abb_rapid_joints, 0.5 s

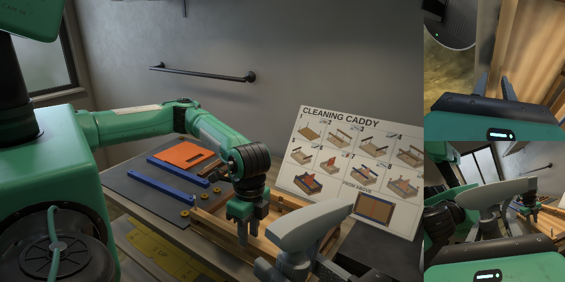R joints 74 106 -78 127 2 76 -86, 311 -321 313, -12 99 -1, 98 12 -17, 51. L joints 84 13 -89 108 -96 91 24, 452 -54 80, -1 0 -100, 95 32 -1, 33. Torso joints 563. Base. Camera 126 -512 585, 42 81 -41, 87 -48 -5
T_ROB_R: MoveAbsJ [73.9,106.3,-78.3,127.1,2.2,75.7,-86.3], vmax, fine, tool0;
T_ROB_R: g_MoveTo 50.9;
T_ROB_L: MoveAbsJ [83.9,12.7,-89.0,107.8,-95.6,91.3,23.9], vmax, fine, tool0;
T_ROB_L: g_MoveTo 33.1;
Set_torso [563.2];
Set_base [0.0,0.0,0.0];

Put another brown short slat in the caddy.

T_ROB_R: MoveAbsJ [73.9,106.2,-78.1,127.2,2.2,75.5,-86.0], vmax, fine, tool0;
T_ROB_R: g_MoveTo 46.1;
T_ROB_L: MoveAbsJ [89.2,19.2,-83.0,110.2,-88.3,96.3,29.2], vmax, fine, tool0;
Set_base [0.1,0.0,0.0];
